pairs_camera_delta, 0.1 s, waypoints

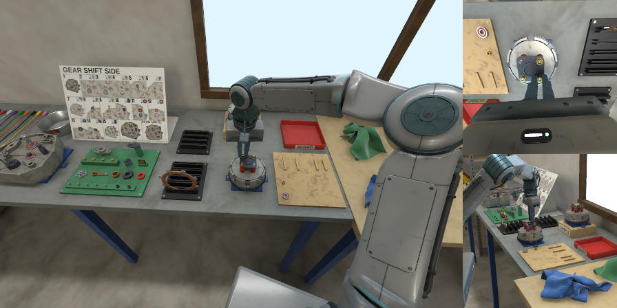R 39 -3 693, 0 69 72, -100 2 -1, 9. Base. Head 21 46. Camera 617, 0 -69 -72

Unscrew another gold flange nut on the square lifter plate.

position x=+0 y=+0 z=+1 rotation rx=+0.0 ry=+0.6 rz=+0.7 grip=-9 | base forward=+0 left=+0 turn_left=+0.0 | head pan=-0.1 tilt=+0.0
